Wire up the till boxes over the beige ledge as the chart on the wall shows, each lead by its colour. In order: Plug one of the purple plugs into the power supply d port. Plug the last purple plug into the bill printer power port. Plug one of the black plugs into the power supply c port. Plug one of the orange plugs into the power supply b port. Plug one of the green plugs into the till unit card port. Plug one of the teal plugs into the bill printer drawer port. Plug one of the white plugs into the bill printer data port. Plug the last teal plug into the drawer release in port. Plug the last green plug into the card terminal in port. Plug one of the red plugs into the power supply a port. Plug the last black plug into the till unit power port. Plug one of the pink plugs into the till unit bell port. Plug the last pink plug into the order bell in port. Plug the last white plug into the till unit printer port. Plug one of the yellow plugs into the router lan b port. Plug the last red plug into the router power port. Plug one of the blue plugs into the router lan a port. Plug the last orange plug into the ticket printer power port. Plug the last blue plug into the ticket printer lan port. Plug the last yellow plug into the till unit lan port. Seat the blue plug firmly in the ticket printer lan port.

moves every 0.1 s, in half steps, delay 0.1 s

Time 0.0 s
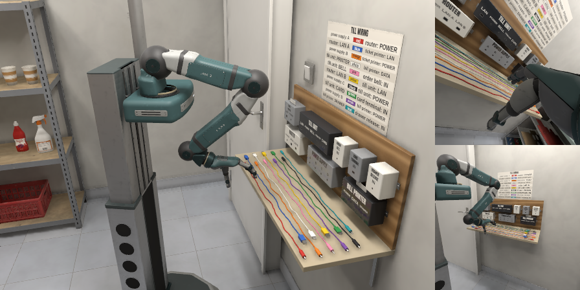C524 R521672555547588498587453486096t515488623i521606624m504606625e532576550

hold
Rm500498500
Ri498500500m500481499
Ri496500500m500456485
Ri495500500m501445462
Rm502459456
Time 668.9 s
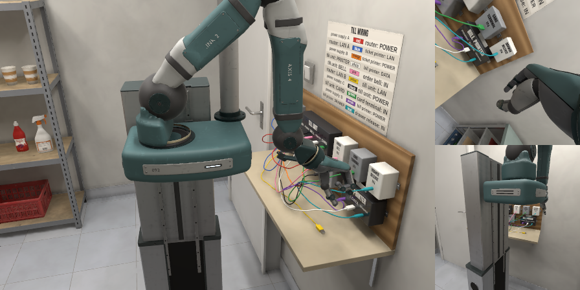C524 R582630451524593473593486534013t515527624i515567626m506543574e531496453

B521500500
hold
B501500506
B499500516
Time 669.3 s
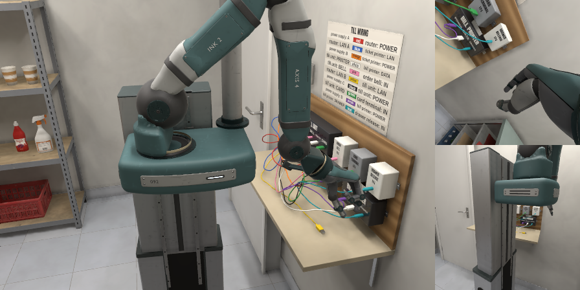C524 R583630441524593474593486534013t515527624i515567626m506543574e532496443

B500500529
B500500539
R500500500 B500500549
B500500557
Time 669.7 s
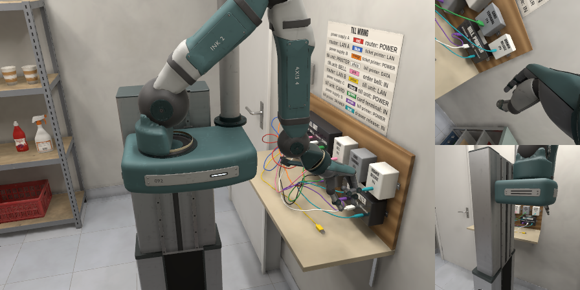C524 R584630452526593476590486542013t515527624i515567626m506543574e533496450

B500500565
B500500570
B500500575
R499498503 B500500578
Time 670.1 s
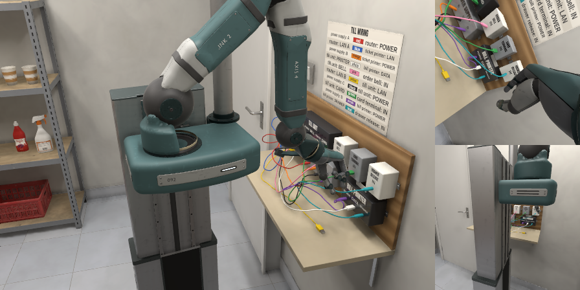C524 R583630475530593481579486559013t515527624i515567626m506543574e533496463

B500500579
R498500501 B500500579
B500500578
B500500574
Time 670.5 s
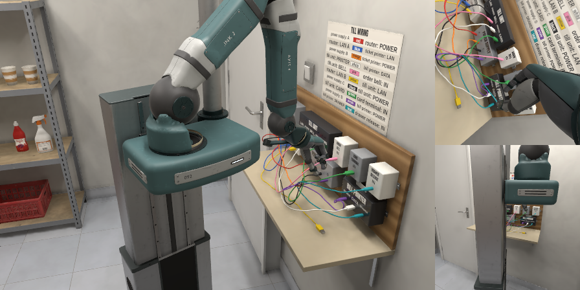C524 R577630499534593488565486575013t515527624i515567626m506543574e531496475

B500500569
B500500562
B500500555
B500500546
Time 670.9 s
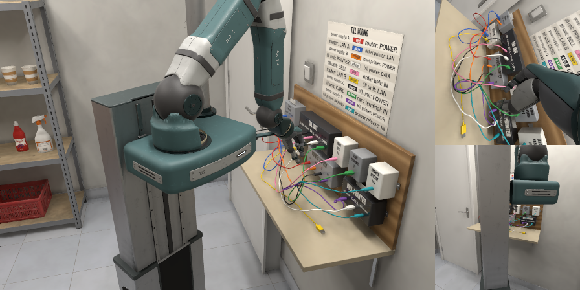C524 R566630521535593495548486587013t515527624i515567626m506543574e527496487

R501500497 B500500537
B500500526
B500500515
hold
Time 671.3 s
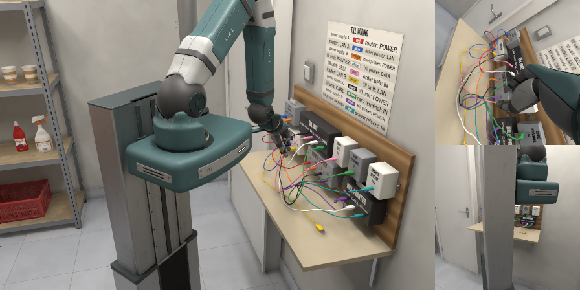C524 R558630531536593499538486591013t515527624i515567626m506543574e523496494

hold
hold
hold
R508514479499510507500
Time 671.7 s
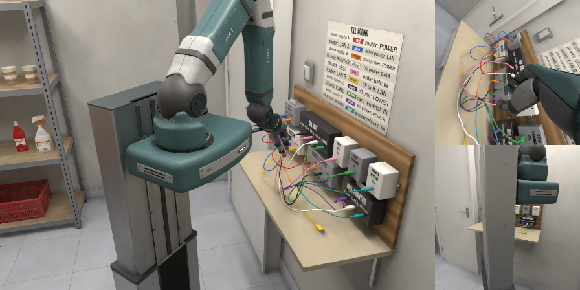C524 R558630532536593500537486592013t515527624i515567626m506543574e523496494

R517530455498520514500
R523538444499526518500
R524538441500530520500
R523540439500530520500
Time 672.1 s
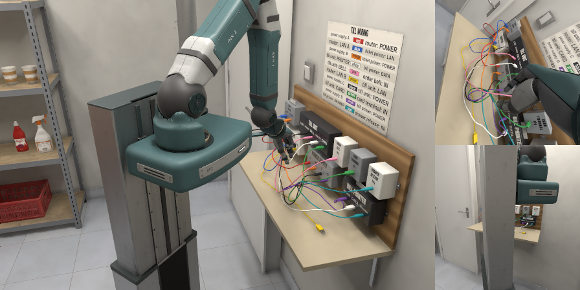C524 R560636524527596495549490587013t515527624i515567626m506543574e528499493

R522542440499530518500
R523542444501530517500
R523542448505532515500
R518546452506532515500
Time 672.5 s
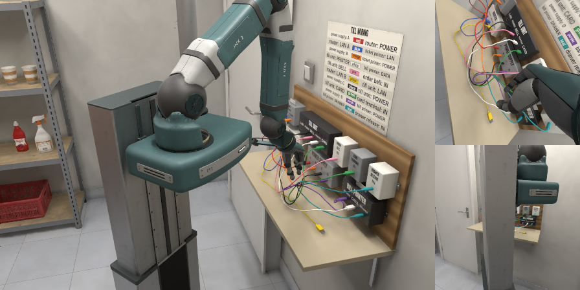C524 R565645512512599491568499573013t515527624i515567626m506543574e536504489

R514548459508532512500
R512550464511532510500
R511552467512532508500
R510556469514532507500
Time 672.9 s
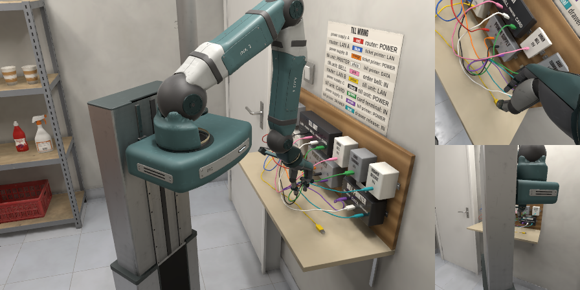C524 R568657503499600497586502552013t515527624i515567626m506543574e547517486

R510560474514532507500
R511570475513530505500
R514580476514526502500
R513578485510516498500
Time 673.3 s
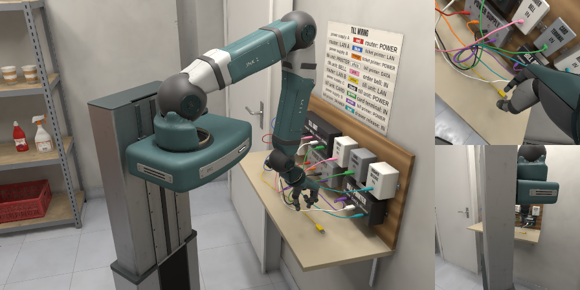C524 R570671498495599509595502531013t515527624i515567626m506543574e555533485

R510564493505508498500
R505538496501502497500
R501512497
hold
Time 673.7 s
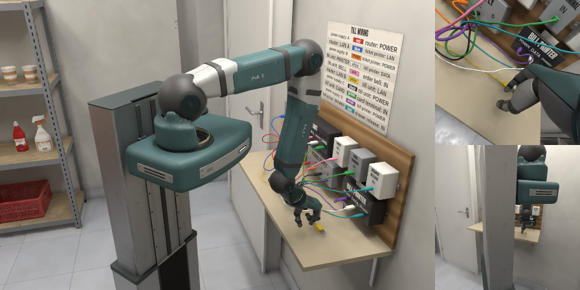C524 R572682497497599512597500526013t515527624i515567626m506543574e558543485

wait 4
R498500501
hold
hold
hold
R519502504
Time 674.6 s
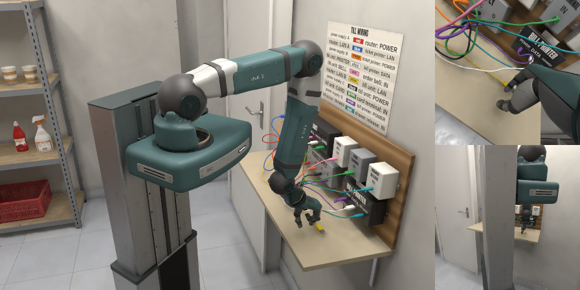C524 R571682497497599512597500526013t515527624i515567626m506543574e558543485

R541506508497500499500
R550508509
R547508508
R538512507
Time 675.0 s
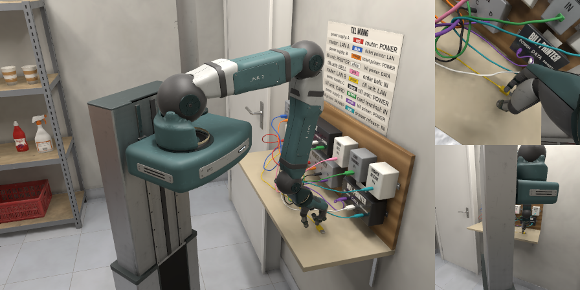C524 R578683499497599511596500526013t515527624i515567626m506543574e558544484

R528516505
R516518502500500500500i500499499
R504518498
R499510498500500500500
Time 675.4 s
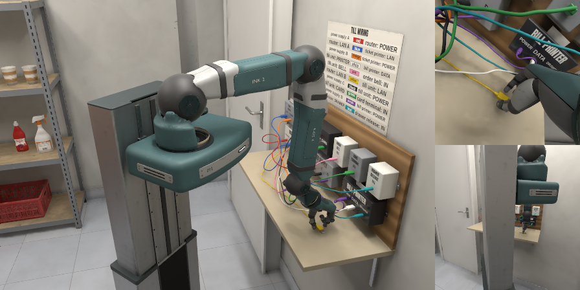C524 R584687500497599511597500526013t515527624i515566625m506543574e559547483

hold
hold
Ri499500501
Rt500504501i500498501
Rt500504500i500496500
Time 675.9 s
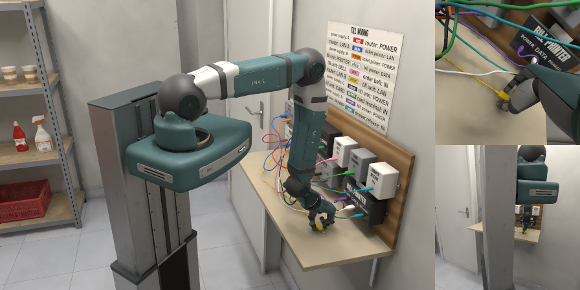C524 R584688500497599511597500526012t515527624i515566625m506543574e559548483

Rt500505500i501494500
Rt499506500i500494500
Ri500495500
Rt499501500i500496500
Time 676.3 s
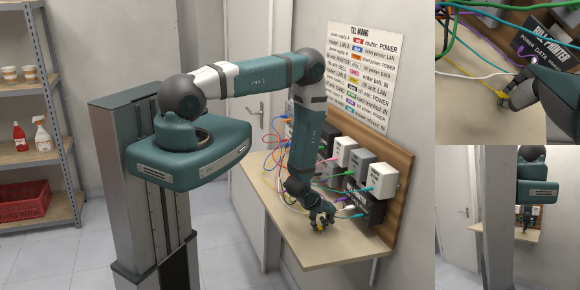C524 R584688500497599511597500526005t515531625i515560626m506543574e559548483

Rt500506498i501494498m500500499
Rt500507498i501493498m500500497
hold
Rm500500497
Rm500500497
hold
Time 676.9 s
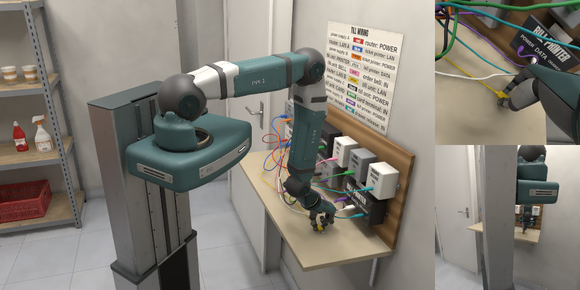C524 R584688500497599511597500526004t515532625i516559626m507543571e559548483

R498502501499498498500
R485504500492488497500
R469504499485476496500
R464504498482470495500
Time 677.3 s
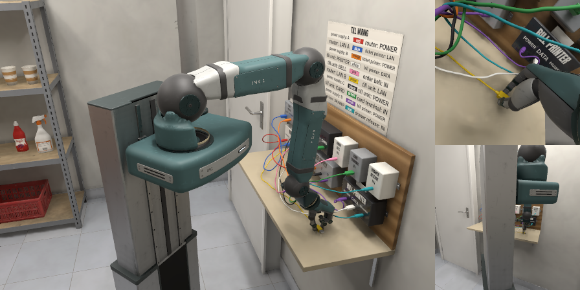C524 R583688499498600507595499532004t515533625i516559626m507544569e559548484

R468504501482468493500
R470504502481468491500
R474504505483468490500
R474506505483468490500
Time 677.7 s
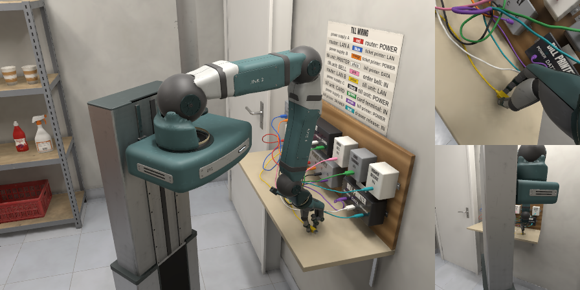C524 R577688499505600494585499553004t515533625i516560626m507544569e558547486

R476506506482468488500
R476506506484468488500
R476506506484468488500
R475506507485468485500
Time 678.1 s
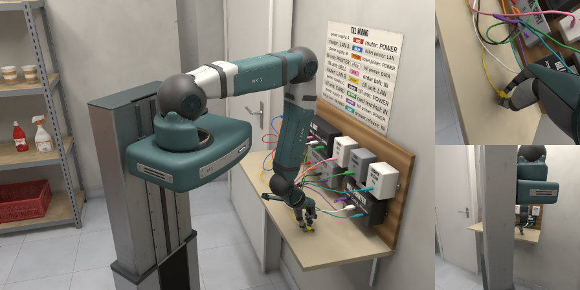C524 R573688500519597484568499573004t515533625i515560626m507544569e556548491

R476506506485468485500
R479506507486470482500
R479508507487470482500
R479508507487470480500
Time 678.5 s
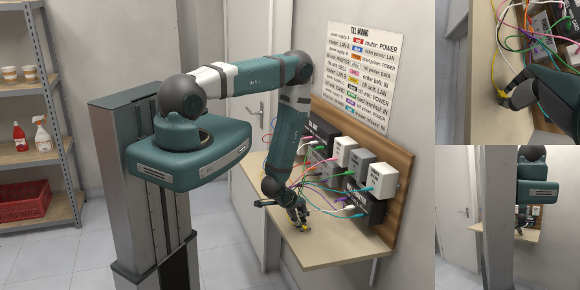C524 R570688501533592480553499585004t515533625i516559626m507544569e554551493

R480508509487470480500
R480508509488472479500
R480508509489474476500
R482508508490474474500
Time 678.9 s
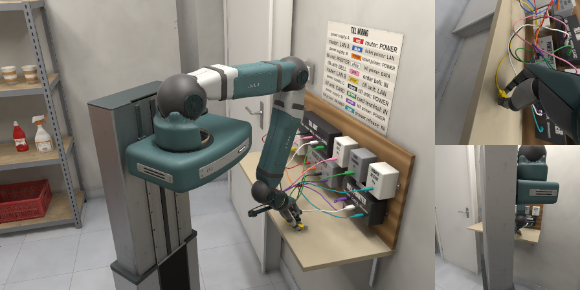C524 R567688503552584482534499594004t515533625i516559626m507543569e552556497

R482508508492476473500
R484508507492476473500
R486508508492480473500
R491506504496488482500
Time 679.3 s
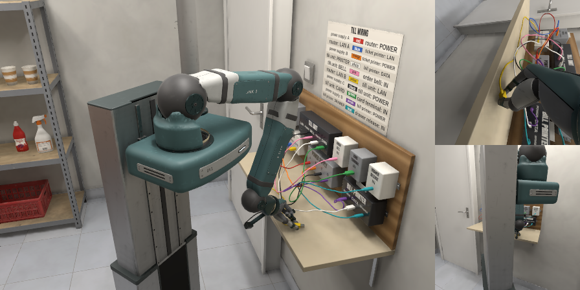C524 R564688505570570488517500599004t515532625i516559626m507543569e550564500

R496504502
hold
hold
hold
Rt502509498i501492498
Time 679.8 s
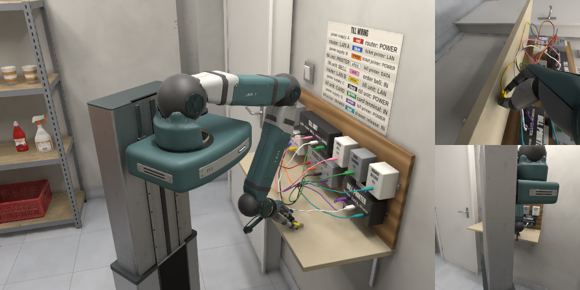C524 R563688505574566490514499599004t515532625i516559626m507543569e549568501

Rt502516495i502485495m500500499
Rt503524491i504478491m500500498
R499500503500498500500t504526490i505475489m500500497
R491490509498496501500m500500497
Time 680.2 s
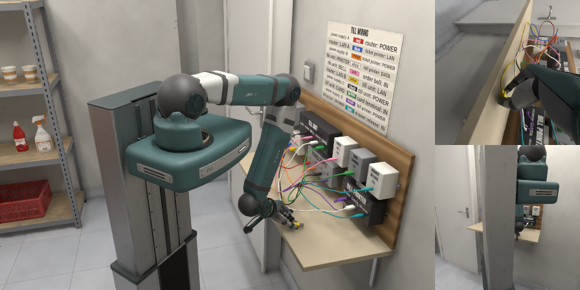C524 R563688505574566490514499599002t515534624i516559626m507544568e549568501

R481478522498492501500m500500497
R470470542498484501500t502518494i503482493m500500497
R460468562500478500500m500501498
R453474576500474500500t503521493i504480492
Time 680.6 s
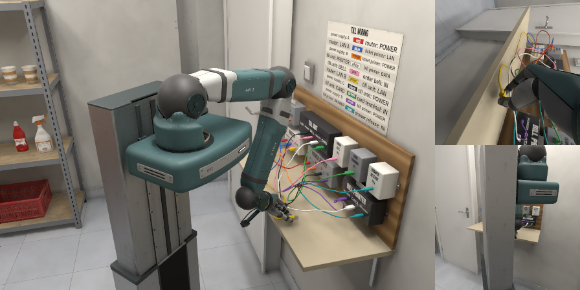C524 R559684512575566496505501600003t515533625i516558626m507544564e545564505

R452480585498472501500t503523492i504478491m500501499
R453478586498474501500t503525490i504476489
R456474587498476501500i502475488
R459462586498478501500t506524491
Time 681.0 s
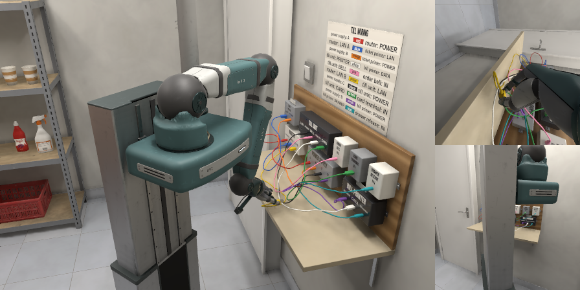C524 R549678530574567510486502599002t513534624i518559626m507545563e534557517

R465448583498480501500i504476489
R474434575498484501500
R484424566498488501500
R493420562498492501500
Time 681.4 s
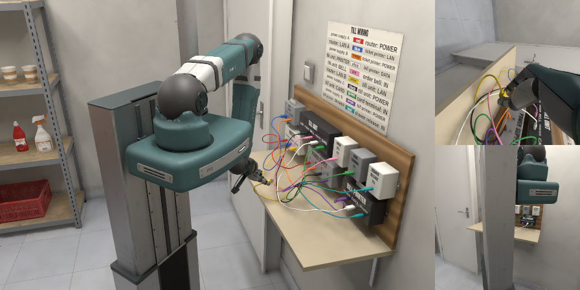C524 R543666547572567518472503596003t516533625i516558625m507545563e523542523

R502418563498494501500
R512422567498496501500
R520428570
R531436574500498500500
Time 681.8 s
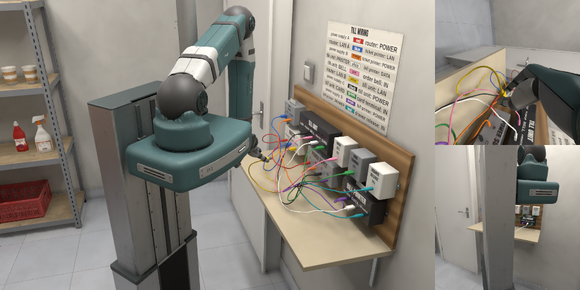C524 R544649561570568521468504595003t516533625i516558625m507545563e517523520

R536442576498500501500
R539448579
R543456582
R546468585498500501500
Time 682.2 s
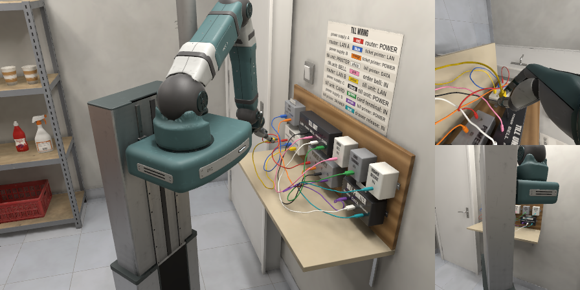C524 R552638578570568520467505594003t516533625i516558625m507545563e514514516

R548480588
R550496589t502526490i504477491
R551510585500500500500
R554520577498502501500
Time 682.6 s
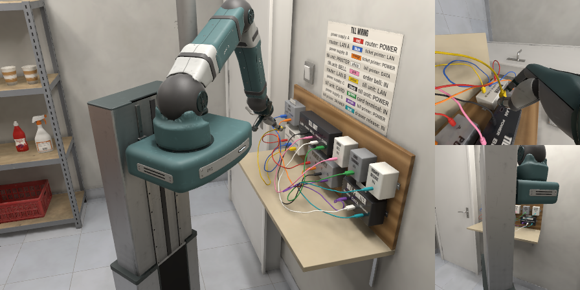C524 R563635597570569519468506594003t515533625i517558626m507545563e516518518

R553528564
R545528543500502500500t506525490i503476489
R535526524500502500500
R518514512
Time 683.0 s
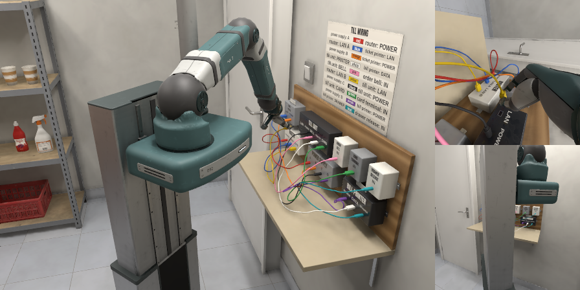C524 R574640609570569516470508595003t513534625i516558626m507545563e520532522

R505506502
R499502498502500499500
hold
hold
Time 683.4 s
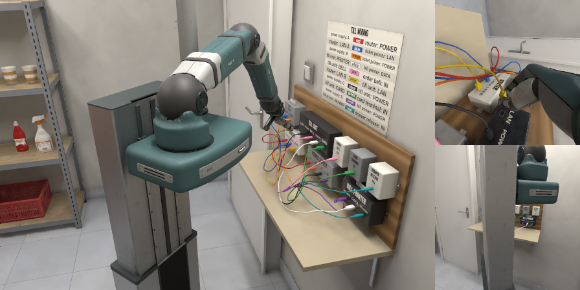C524 R575641610570569517470507595003t515533625i516558626m507545563e521535522

hold
hold
hold
hold
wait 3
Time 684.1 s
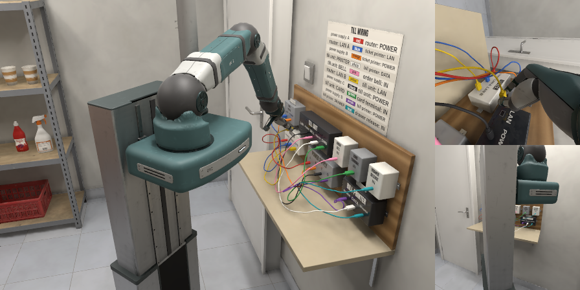C524 R575641610570569517470507595003t515533625i516558626m507545563e521535522

hold
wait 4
R509498496503504501500
R518498492505506502500t504524491i504479491
R520498491508508503500t504523491
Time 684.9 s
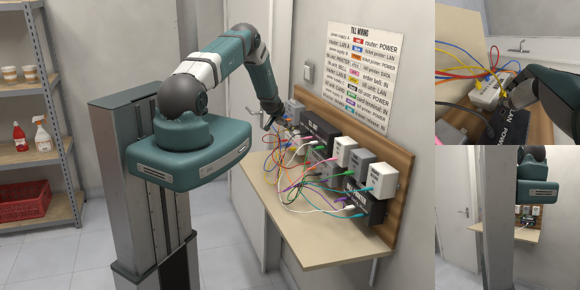C524 R577641609570569516472506596003t515533625i516558626m507545563e521535522

R518500492505506502500t504522492i503480492
R514500496503504501500t504521492i503481492
R511500500
R509498500t503520493i503482493
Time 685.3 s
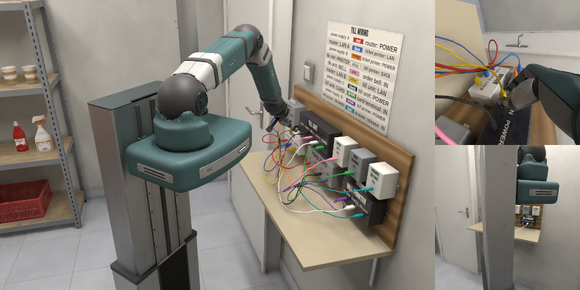C524 R580641608570570516476502597003t516533625i516558626m507545563e523536521

R509498500500502500500
R507498501
R506498499
R506498499
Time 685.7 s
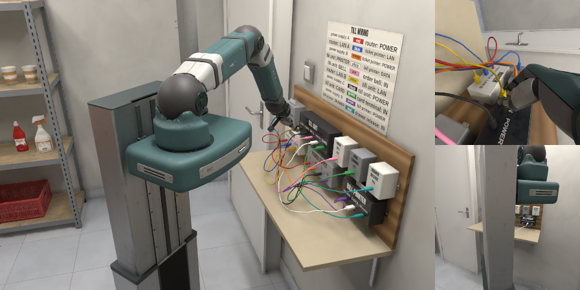C524 R582641609570570515476502597003t516533625i516558626m507545563e524537521

R508498499
hold
hold
hold
